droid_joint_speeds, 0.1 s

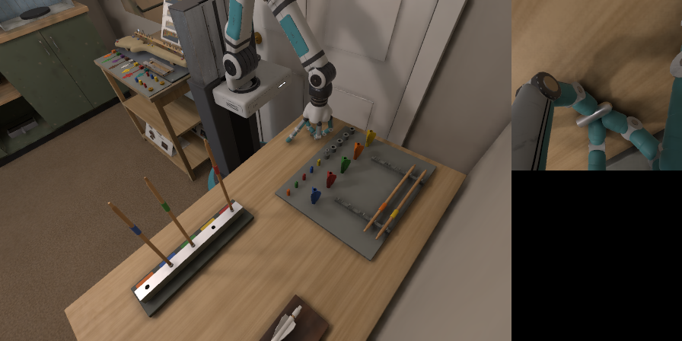R joints 1 10 131 -3 40 14, 443 -13 0, -1 -3 -100, 98 -22 0, 10, tips 0 -13 133, 111 -36 131, 8 11 132, -7 11 133, -109 -35 133. Torso joints 530. Base. Camera 837 -693 718, -49 42 -76, 74 66 -11

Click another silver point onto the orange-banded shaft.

[0.00, -0.08, -0.05, 0.01, 0.13, -0.01, 1.00, 0.000, 0.014, 0.001, -0.004, 0.002, 0.013, 0.000, 0.000, 0.000, 0.000, 0.000, 0.000, 0.012, 0.011, 0.012, 0.000, 0.000, 0.000, 0.00]
